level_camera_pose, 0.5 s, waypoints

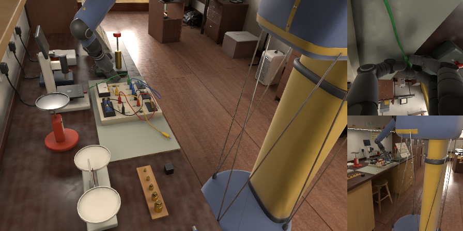R -262 652 1197, 26 85 45, -70 -16 70, 0, tips 0 -9 156, 15 17 159, -15 2 155. Base. Camera 1431, 5 59 81, 100 -9 0
R435663549526585545430484570000t500500500i500500500m500500500 B500500500

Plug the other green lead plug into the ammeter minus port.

R436651546527585546430484570000t500504499i500491498m500500502
